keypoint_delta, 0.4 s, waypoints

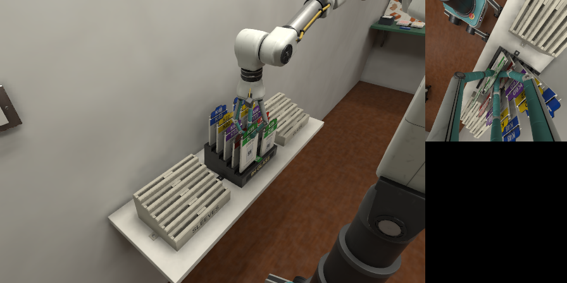R 123 494 691, 6 100 4, -76 2 64, 2, tips 0 -11 199, 4 4 199, -5 4 198. Base. Camera 698, 0 60 80, 100 0 0

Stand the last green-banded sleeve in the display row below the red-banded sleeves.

R499506500506500497499501502t500513496i486488492m514490493 B500500500
